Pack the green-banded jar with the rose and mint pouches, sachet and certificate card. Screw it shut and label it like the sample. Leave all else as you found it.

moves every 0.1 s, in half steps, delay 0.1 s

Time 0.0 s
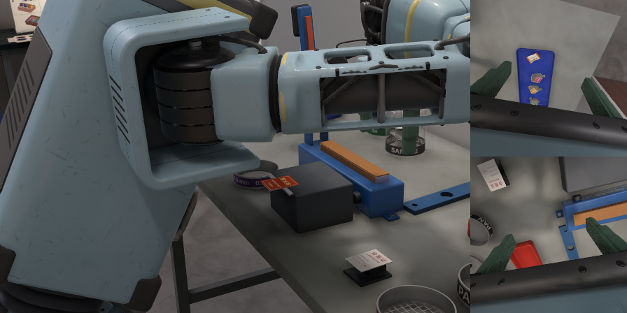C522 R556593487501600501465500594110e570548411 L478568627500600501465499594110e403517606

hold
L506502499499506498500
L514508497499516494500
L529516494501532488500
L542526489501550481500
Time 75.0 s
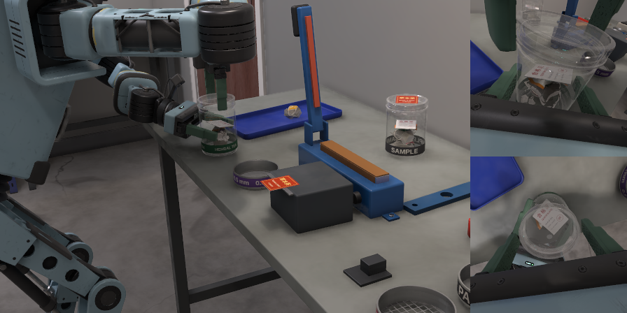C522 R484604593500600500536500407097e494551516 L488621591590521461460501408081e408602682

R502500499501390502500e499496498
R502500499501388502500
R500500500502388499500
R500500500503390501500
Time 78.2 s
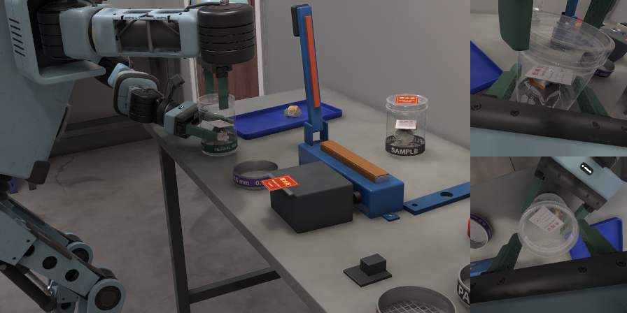C522 R484604593500600500476500597087e494551516 L488621591590520461460500408081e407602682

R500502500497612499500e502498504
R500502500498612501500
R498502501498612501500
R498502501498612501500e501498506
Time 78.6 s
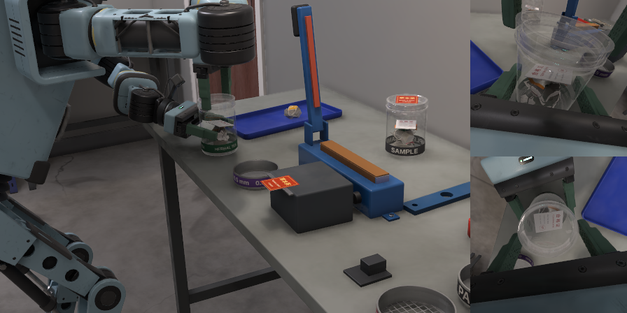C522 R484604593500600500555499584087e494551516 L488621591590520461460499408081e407602682

R498502501498612501500
R498502501498612501500
R499502503498612501500e503500505
R499502503498612501500
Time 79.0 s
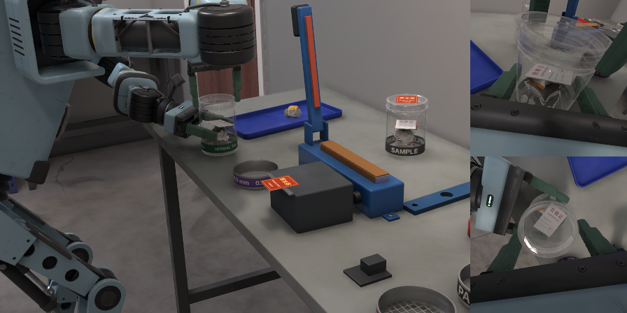C522 R484604593501600500599499516087e494552516 L488621591590521461460499408081e407602682

R499502503501612502500
R501504502501612502500e499498498
R501504502501612502500
R502502504498612501500
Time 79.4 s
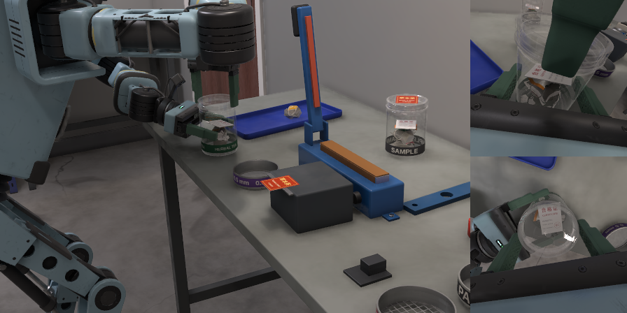C522 R484604592501600500579499438087e494551516 L488621591590521461460500408081e408601682

R502502504500614500500e501500502
R502502504501608502500
R501502502501582502500
R501502502500556500500
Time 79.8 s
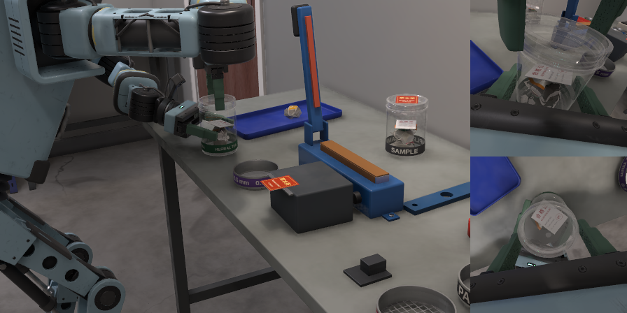C522 R484604593500600499512499401087e494551516 L488621591590521461460500408081e408601682

R503502501500542500500
R503502501501540502500
R503502501501540502500e499494498
R503502501500540500500
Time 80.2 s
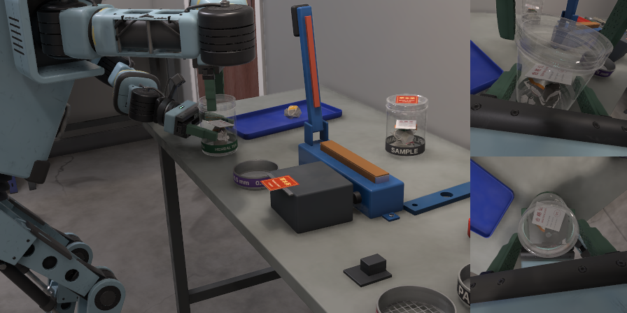C522 R484605593500600500479500402087e494552516 L488621591590521461460500408081e408601682

R503502501500540500500
R503502501500540500500
R503502501500538500500
R503502501500538500500
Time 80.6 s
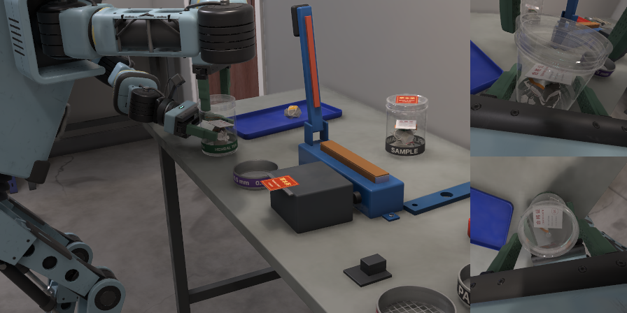C522 R484605593500600500452500412087e494551516 L488621591590521461460500408081e408601682

R503502501500540500500
R503502501500540500500
R503502501500540500500
R503502501500540500500
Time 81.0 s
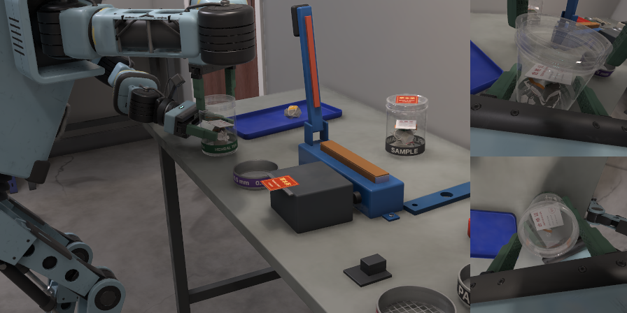C522 R484605593500600500429500430087e494552516 L488621591590521461460500408081e408601682

R502502499500540500500e499494503
R502502499500536500500
R502502499500522500500
hold
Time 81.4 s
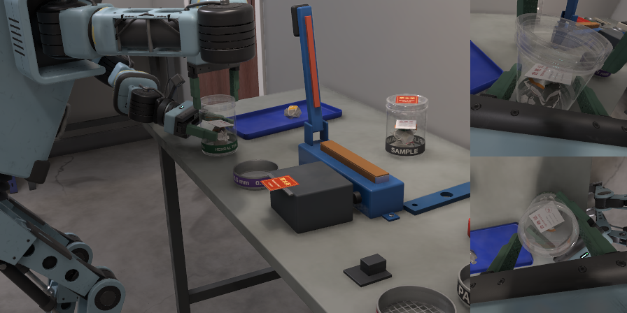C522 R484605593500600500413500452087e494551516 L488621591590521461460501408081e408601682

hold
R502502499500500500500
R502502499500502500510
R502502499500500500500
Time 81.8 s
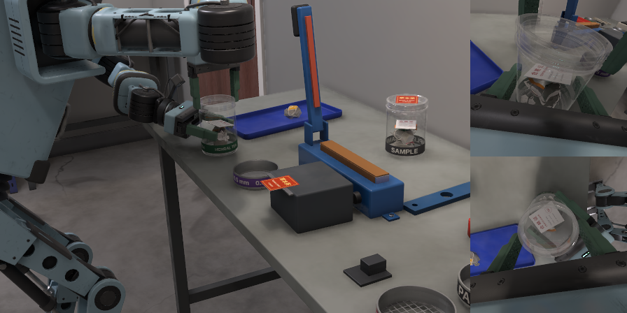C522 R484605593500600500412500453087e494551516 L488621591590521461460501408081e408601682

R503502501500492500500
R501500502500454500500
R500498500500414500500
R500500500501396502500
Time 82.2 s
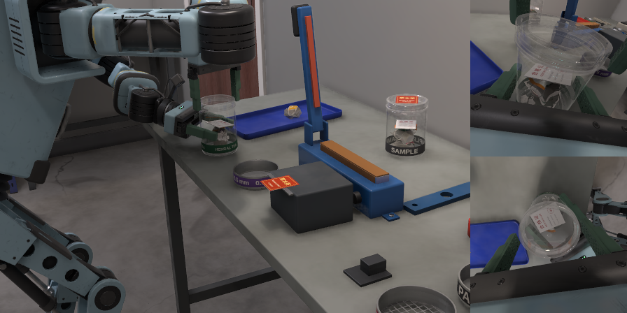C522 R484605593500600500424500435097e494551516 L488621591590521461460500408081e408601682

R500500500501392502500e500496500
R500500500500392500500
R500500500502400499487
R500500500501436502500
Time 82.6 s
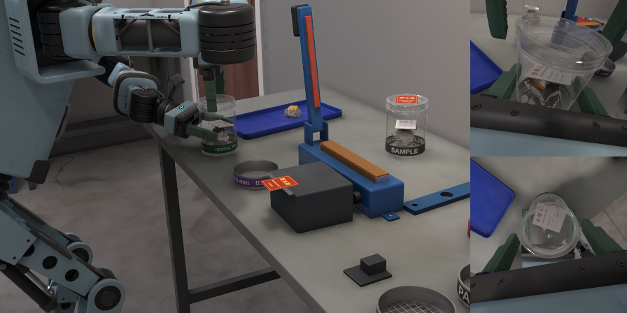C522 R484605593500600500493500400097e494551516 L488621591590521461460500408081e408601682

hold
R501500502500496500500
L499504498500500500500
R500500500500500500496
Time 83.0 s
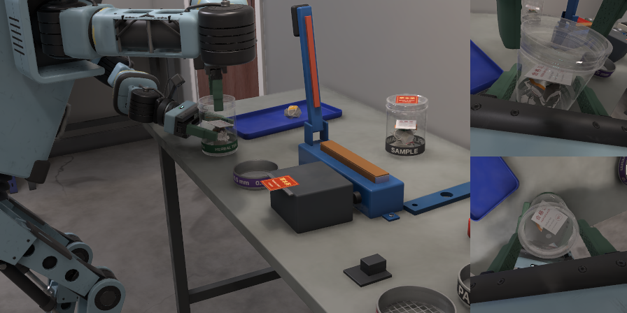C522 R484605593500600499512499401087e494552516 L488621591590521461460500408081e408601682

hold
hold
R501500502500518500500
R501500502500534500500
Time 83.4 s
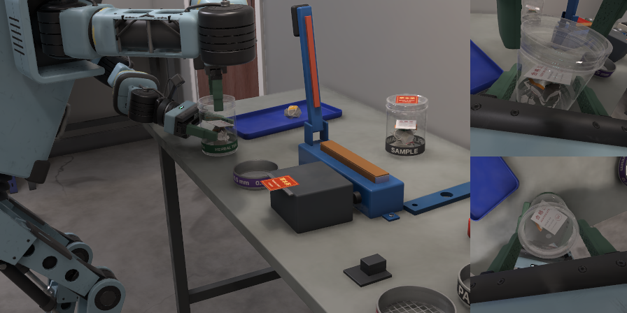C522 R484605593500600499511499401087e494552516 L488621591590521461461500408081e408601682

R501500502500540500500
R501502502500542500500e501494497
R501502502500542500500
R501500502500542500500
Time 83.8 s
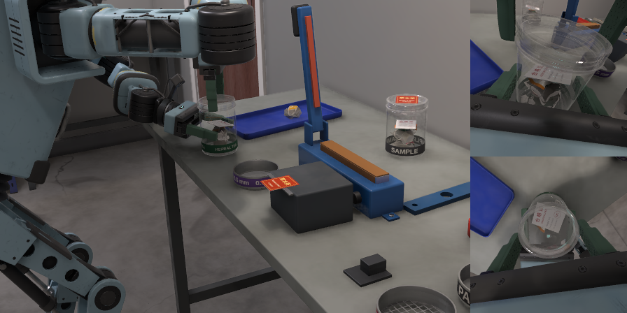C522 R484605593500600500482500402087e494551516 L488621591590521461460500408081e408602682

R501500502500542500500
R501500502500542500500
R501502502500540500500
R501502502500540500500
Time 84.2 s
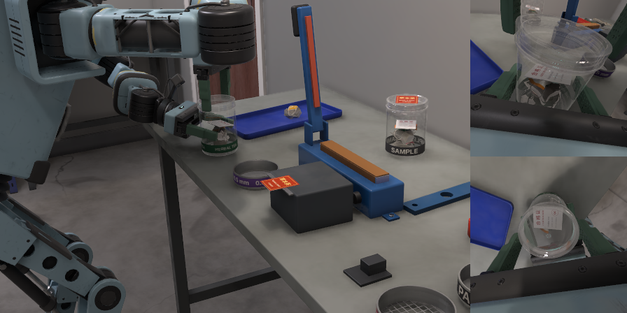C522 R484605593500600500453500411087e494551516 L488621591590520461460500408081e408602682

R501502502500542500500
R500502500500542500500
R500502500500542500500e500494500
R501502502500542500500
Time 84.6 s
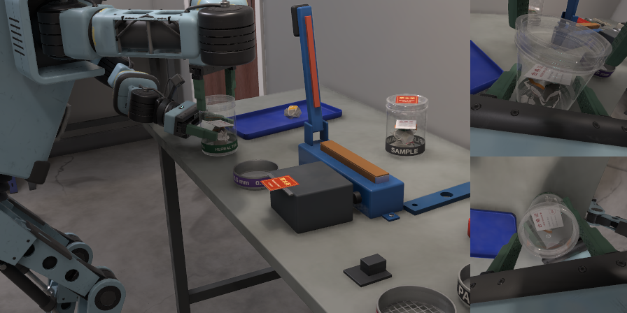C522 R484605593500600500430500429087e494552516 L488621591590520461460500408081e408602682

R501500502500542500500
R501500502500538500500
R501502502500524500500
hold
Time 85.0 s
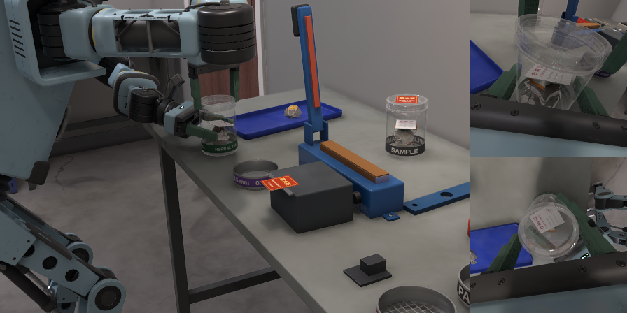C522 R484605593500600500413500451087e494551516 L488621591590520461460500408081e408602682

hold
hold
R501500502500502500510
hold
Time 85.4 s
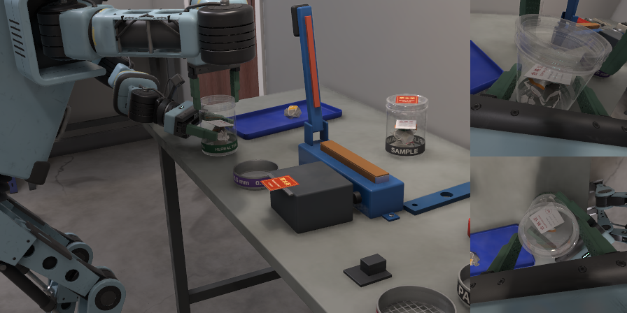C522 R484605593500600500412500453088e494551516 L488621591590520461460500408081e408602682

R500500500500492500500
R500502500500454500500
R500500500500416500500
R502500499500396500500e500496500
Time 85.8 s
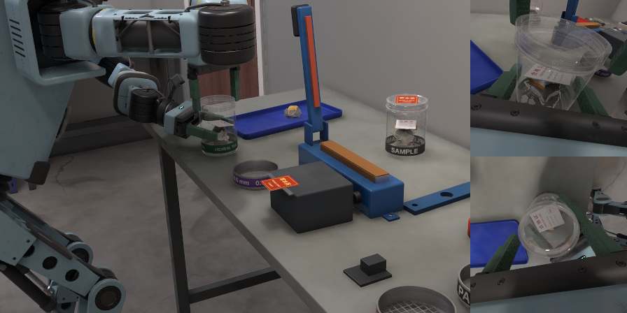C522 R484605593500600500424500435097e494552516 L488621591590521461460501408081e408602682

R502500499501392502500
R500500500501392502500
R500500500501392502500
R500500500500392500500e501496502
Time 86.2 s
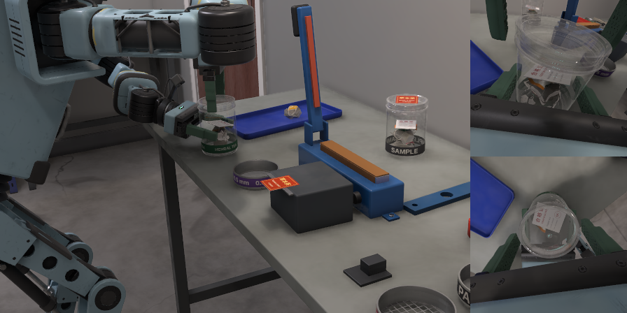C522 R484605593500600500494500400097e494552516 L488621591590521461460501408081e408602682

R500500500500392500500
R500500500503392501500
R500500500501392502500
R502500499501392502500e500496500
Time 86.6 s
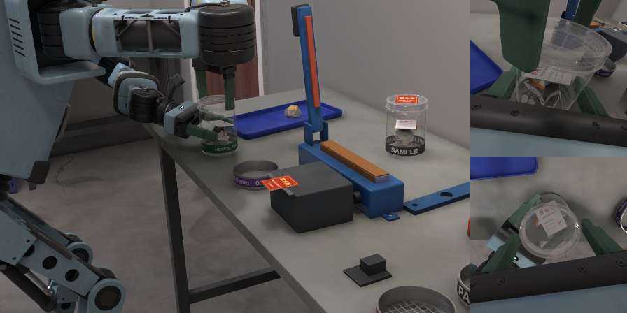C522 R484605593500600500567500426097e494552516 L488621591590521461460501408081e408602682

R500500500501392502500
R500500500502392499500
R500500500502392499500
R502500499501392502500e499496503
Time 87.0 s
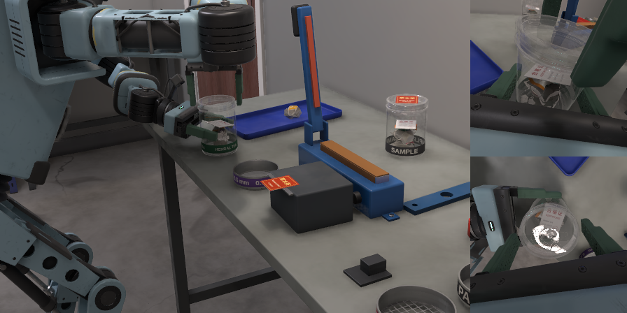C522 R484605593501600500600499497097e494552516 L488621591590521461460501408081e408602682

R502500499501392502500
R500500500501392502500
R500502500500392500500
R500500500500392500500e501496502
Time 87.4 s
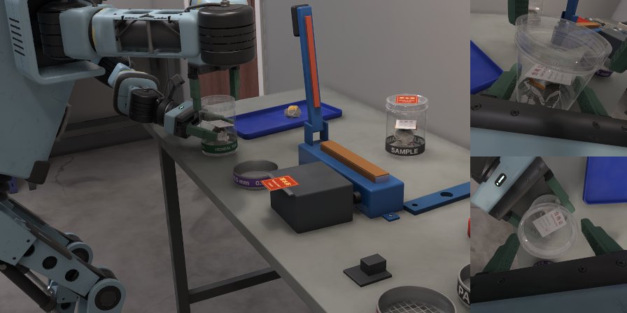C522 R484605593500600500572500569097e494552516 L488621591590521461460501408081e408602682

R500500500501392502500
R500500500501392502500
R502500499501392502500
R500500500500392500500e501496502
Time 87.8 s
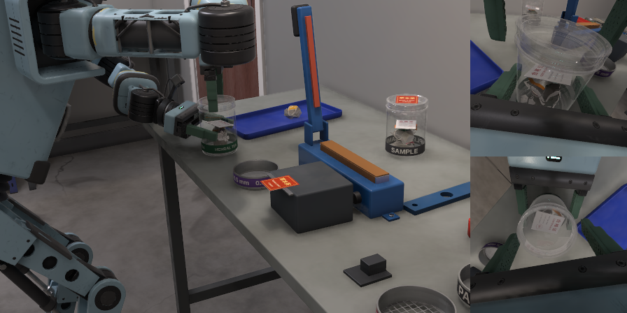C522 R484605593500600500500500600097e494552516 L488621591590521461460501408081e408602682

R500500500500400500487
R500500500500436500500
hold
hold
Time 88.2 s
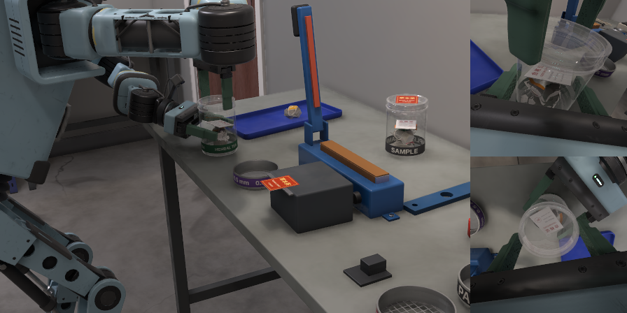C522 R484605593501600499446501584087e494551516 L488621591590521462461500408081e408602682

hold
R501500502503500501496
hold
hold
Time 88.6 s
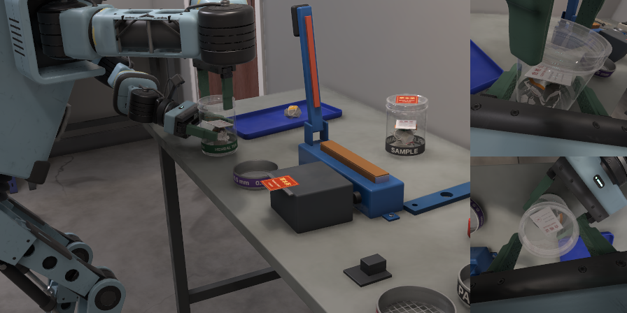C522 R484605593500600499445501584086e494552516 L488621591590521462461500408081e408602682

hold
R499500503500526500500
R499500503500550500500
R501500502502560499500
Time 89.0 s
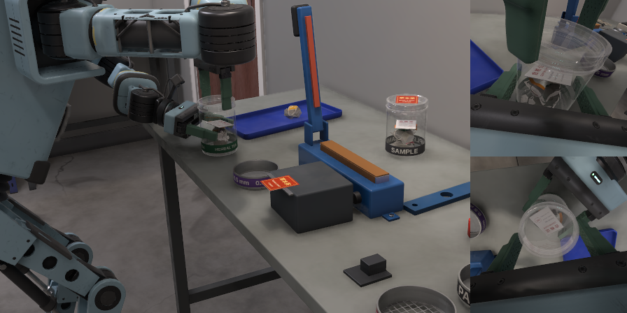C522 R484605593500600499455501589086e494552516 L488621591590520461461500408081e408602682

R501500502502560499500
R501500502500560500500e501494497
R501500502500562500500
R501500502502562499500
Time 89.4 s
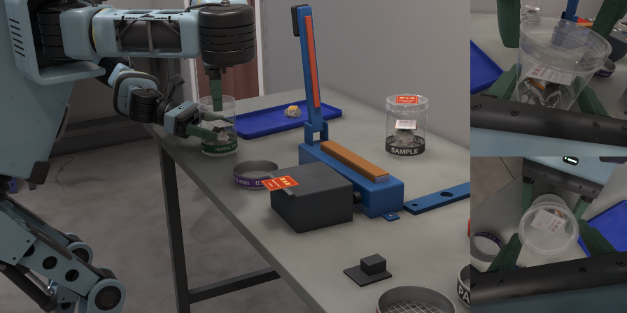C522 R484605593500600499496501600086e494552516 L488621591590521461460500408081e408602682

R501500502502562499500
R501500502500562500500
R502500504500562500500
R501500502500550500500
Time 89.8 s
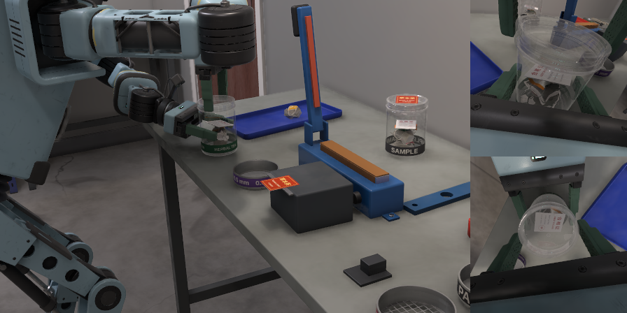C522 R484605593500600500537501593086e494552516 L488621591589520460459500409081e408602683

R502500504502538499500
R503500501500492500500 L503500501500494500500
hold
hold
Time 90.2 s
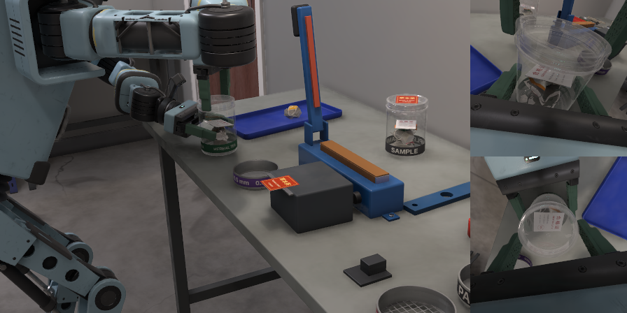C522 R484605593500600499541501591086e494552516 L488621591589520458458500409081e408601684

R499500498500502500500 L499500498500500500500
hold
hold
hold
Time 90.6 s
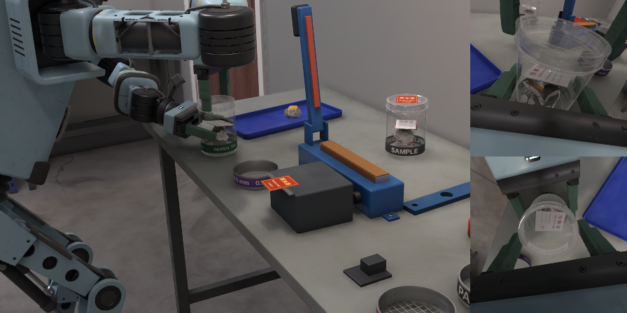C522 R484605592500600499541501591086e494552516 L488621591589520459458500409081e408602683

hold
hold
hold
R501500502500500500513
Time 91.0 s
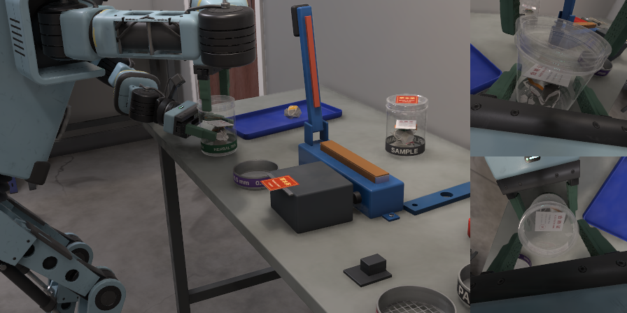C522 R484605592500600499541501591086e494552516 L488621591589520458458500409081e408601683

hold
hold
hold
R499498498
R499484498
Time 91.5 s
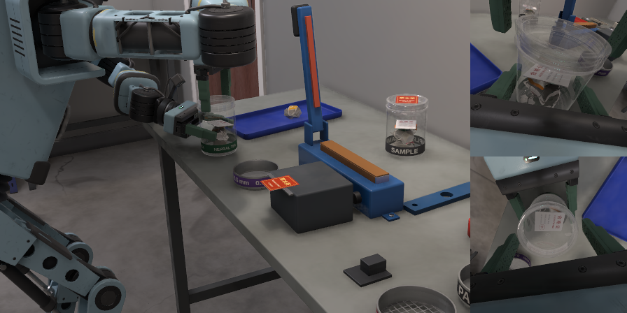C522 R484605593500600499541501591099e494552516 L488621591589520459458500409081e408602683

R501468497500502500500
R504458491502512499500
R509458479504524495460
R516470462508542494460
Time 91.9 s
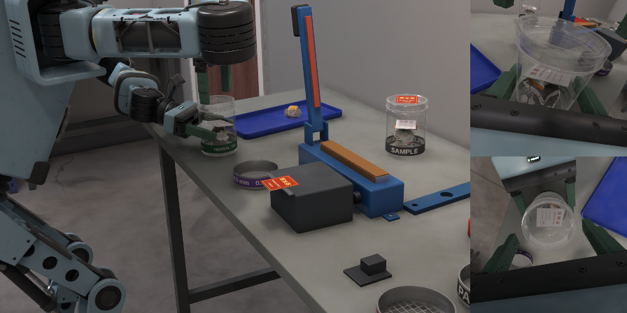C522 R484599592500600500544500590099e493550515 L488621591589520459458500409081e408602683

R522486448512558493460
R527500436515572494460
R528508429518578495464
R530508428520580496500
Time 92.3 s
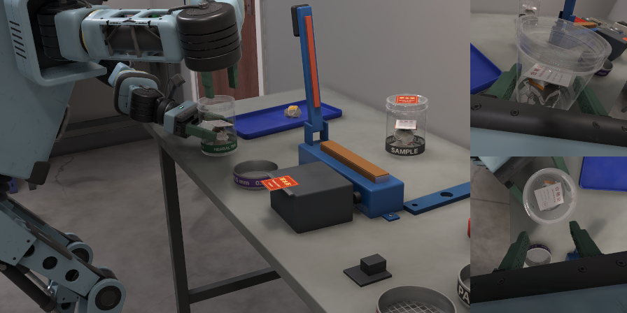C522 R489595581506600507576491565056e485550500 L488621591589520459458500409081e408602683

R530508428524580499500
R527510427525580500500
R522510425526580502500e398502427
R519508424528578506500e395506438
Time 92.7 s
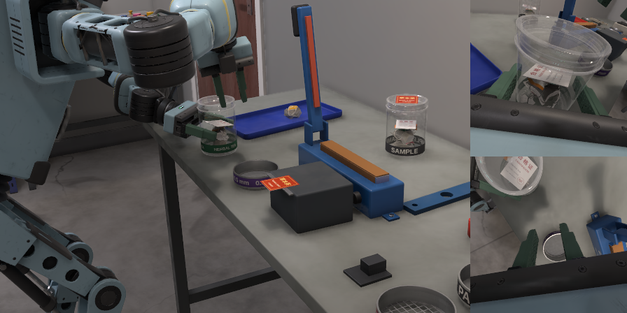C522 R495597565515597519598484508035e466550481 L488621591589520459458500409081e408602683

R517508425530578509500e393508447
R515508425531576511500e391502456
R509510423532576510500e390506467
R507508422534576514500e392510475
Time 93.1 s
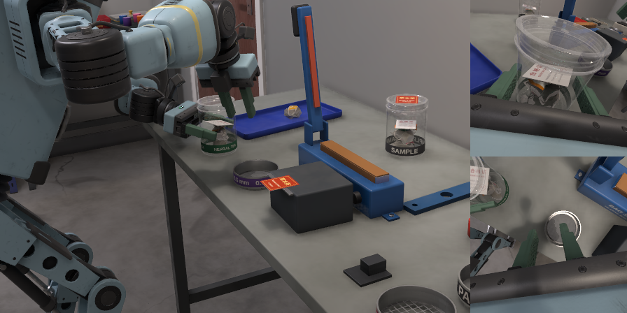C522 R499599549522593529587495450035e443551469 L488621591589520459458500409081e408602683

R505508423535572515500e396514482
R505510423537570519500e404516489
R507508422540570520500e415516497
R507508422541570522500e427520502
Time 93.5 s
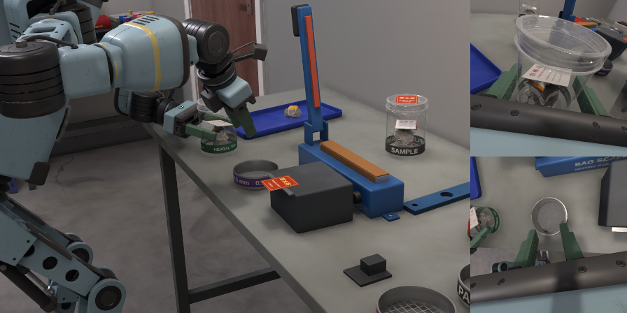C522 R500601532531587539547522414035e421554465 L488621591589520459458500409081e408602683

R507508422542568523500
R505508423543566525500
R505508423544564529500e456520507
R507508422547562530500
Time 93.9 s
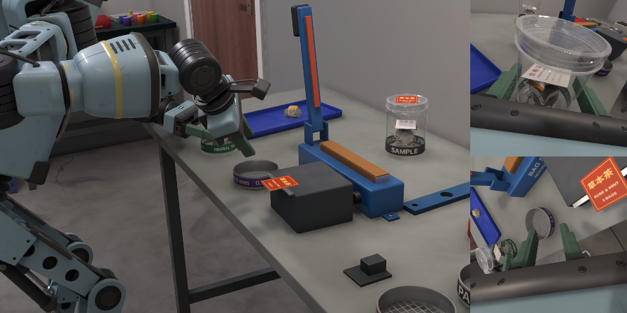C522 R502603515538579548495554416035e406558466 L488621591589520459458500409081e408601683

R507508422547560530500
R505508423546556532500
R504506430545550530500e491512505
R503506449534538523500e495514503
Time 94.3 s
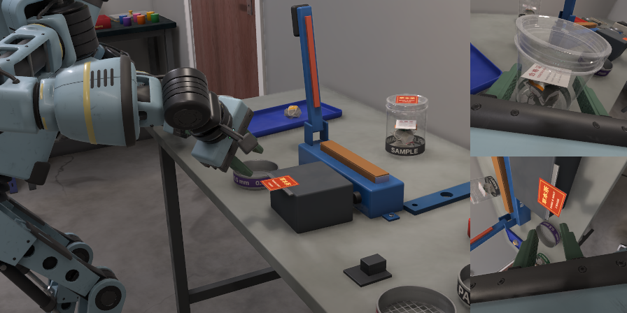C522 R503604499544570557449572452035e401561467 L488621591589520459458500409081e408602683

R501504468521524514500e496508502
R502502486508510507500e500500500
Re502498499
R500500500500500500500
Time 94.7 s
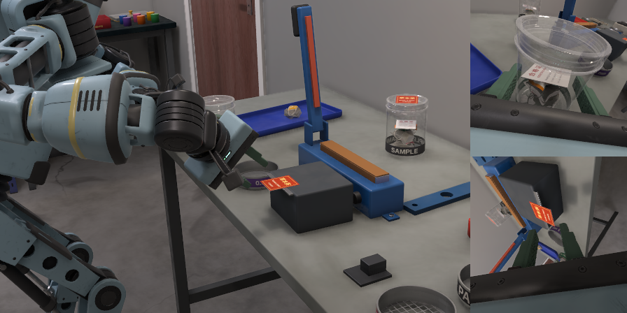C522 R503605490548564560433571477035e400563468 L488621591589520459458500409081e408601683

hold
hold
hold
R504502503496504500500
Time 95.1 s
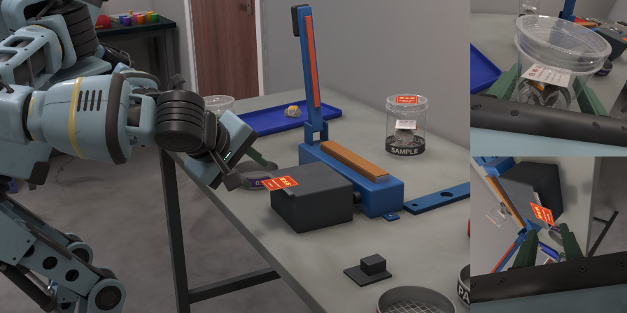C522 R503605490548564560433571477035e400563467 L488621591589520459458500409081e408602683

R506504508492508497500
R510508515486514496500
R514514518483518493500
R517516520486514494500
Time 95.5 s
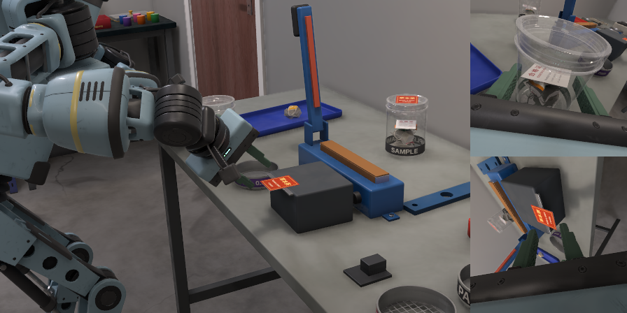C522 R505607493553567551433571477035e399560467 L488621591589520459458500409081e408602683

R519518519489510497500e512486496
R519520515495506498500
R515520512
R512516510
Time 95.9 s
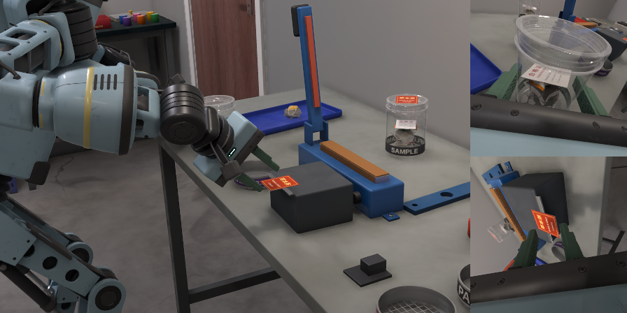C522 R509611496558569543433571477035e400557467 L488621591589520459458500409081e408602683

R507510505
R504504503
R502500499500500500465
R500500500
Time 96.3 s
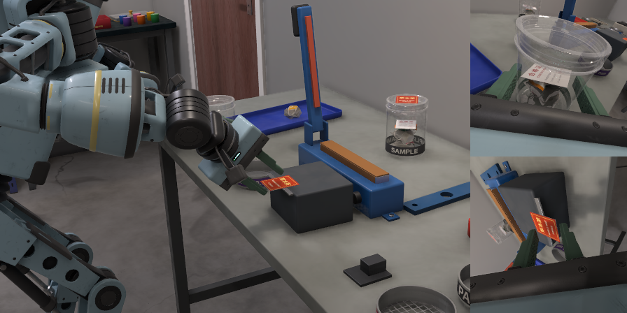C522 R510612498558569543433571477032e403557466 L488621591589520459458500409081e408602683

hold
hold
hold
hold
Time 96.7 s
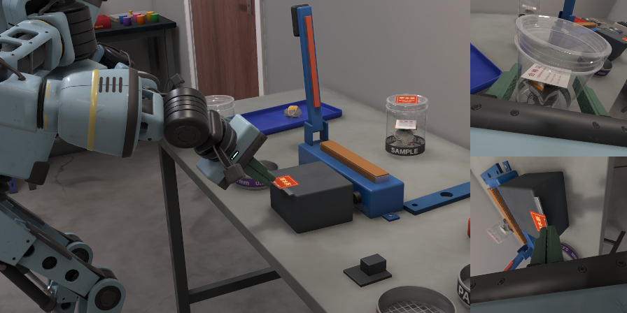C522 R509612497558569543433571477000e402557466 L488621591589520459458500409081e408602683

hold
R508502503
R508496503
R511484503499500498500
